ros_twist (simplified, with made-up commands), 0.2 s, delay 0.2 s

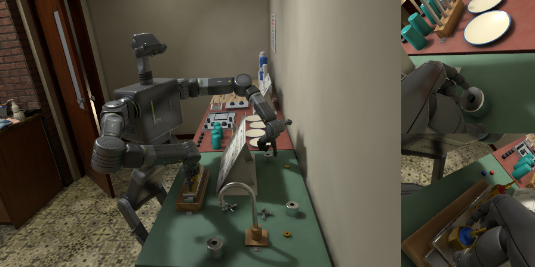R 276 -119 106, 0 0 -100, -69 72 0, 28, tips 15 17 124, 15 76 125, 6 43 66, -10 41 59, -22 40 54. L 442 383 63, 9 17 -98, 88 -47 0, 40, tips 15 -9 124, 15 -85 125, 6 -44 74, -10 -40 66, -21 -39 60. Base. Camera 978 -911 747, -57 74 -36, 81 57 -11

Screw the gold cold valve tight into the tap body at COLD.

right_twist: {linear: {x: 0.003, y: 0.002, z: 0.000}, angular: {x: -0.02, y: 0.01, z: 0.48}}
right_gripper: {position: 0.021}
right_thumb: {thumb_x: 0.000, thumb_y: 0.009, thumb_z: 0.000}
right_index: {index_x: -0.001, index_y: 0.005, index_z: -0.001}
right_middle: {middle_x: 0.000, middle_y: 0.002, middle_z: -0.005}
right_ring: {ring_x: 0.000, ring_y: 0.000, ring_z: 0.000}
right_little: {little_x: 0.000, little_y: 0.000, little_z: 0.000}
left_twist: {linear: {x: 0.000, y: 0.003, z: -0.001}, angular: {x: 0.00, y: 0.00, z: 0.00}}
left_gripper: {position: 0.040}
left_thumb: {thumb_x: 0.000, thumb_y: 0.000, thumb_z: 0.000}
left_index: {index_x: 0.000, index_y: 0.000, index_z: 0.000}
left_middle: {middle_x: 0.000, middle_y: 0.000, middle_z: 0.000}
left_ring: {ring_x: 0.000, ring_y: 0.000, ring_z: 0.000}
left_little: {little_x: 0.000, little_y: 0.000, little_z: 0.000}
cmd_vel: {linear: {x: 0.000, y: 0.000}, angular: {z: 0.00}}
